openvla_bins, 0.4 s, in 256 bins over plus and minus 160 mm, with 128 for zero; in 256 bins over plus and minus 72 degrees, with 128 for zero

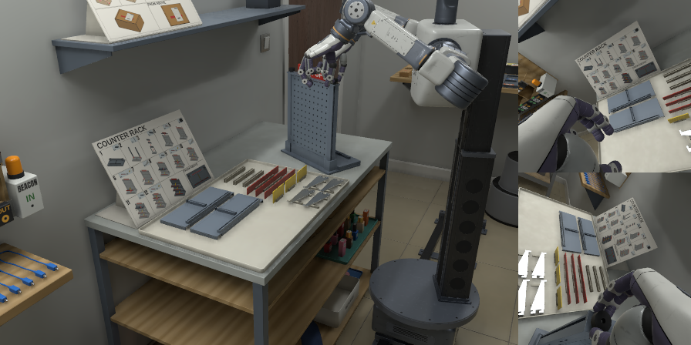R 277 -345 1828, 2 92 40, -92 18 -36, 17, tips 16 30 124, 24 61 125, 6 63 125, -10 41 57, -21 40 52. L 169 -258 1413, 2 92 40, 97 8 -23, 33, tips 15 -23 125, 24 -70 125, 6 -71 125, -10 -40 66, -21 -39 59. Base. Camera 791, -2 -92 -40

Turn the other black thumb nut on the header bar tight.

128 128 128 129 178 151 8 128 128 128 128 128 128 128 128 128 127 129 128 128 129 127 128 128 128 128 128 128 88 128 128 128 128 128 128 128 128 128 128 128 128 128 128 128 128 128 128
